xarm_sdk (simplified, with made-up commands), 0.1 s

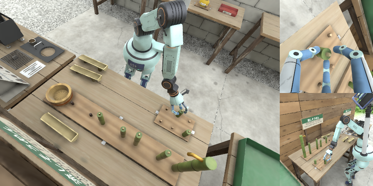R 346 439 90, 20 63 -75, 94 10 33, 39, tips 0 -27 147, 24 14 147, -24 14 147. Base. Camera 828 215 891, -53 -9 -84, -34 94 11
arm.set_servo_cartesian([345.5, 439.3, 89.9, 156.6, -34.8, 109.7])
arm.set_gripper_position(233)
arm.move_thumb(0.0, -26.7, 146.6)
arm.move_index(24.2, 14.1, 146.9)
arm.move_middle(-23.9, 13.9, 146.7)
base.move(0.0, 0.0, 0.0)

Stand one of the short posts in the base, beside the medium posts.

arm.set_servo_cartesian([346.4, 444.2, 84.4, 156.5, -34.9, 109.7])
arm.set_gripper_position(135)
arm.move_thumb(0.0, -19.5, 146.6)
arm.move_index(16.8, 10.2, 146.8)
arm.move_middle(-17.4, 9.9, 146.6)
base.move(-0.1, 0.0, 0.0)
